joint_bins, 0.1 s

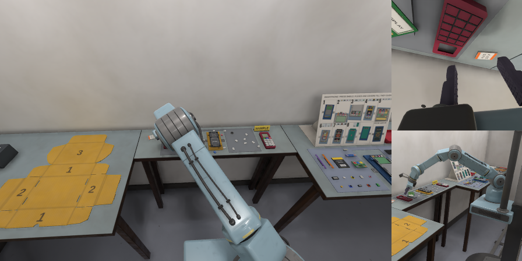R joints -38 59 -22 73 23 31 143, 707 312 889, 42 14 -90, -54 83 -13, 54. Torso joints 543. Camera 23 181 1536, 73 -4 -68, -5 -100 0

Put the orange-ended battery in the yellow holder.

124 140 119 108 131 136 148 191 128
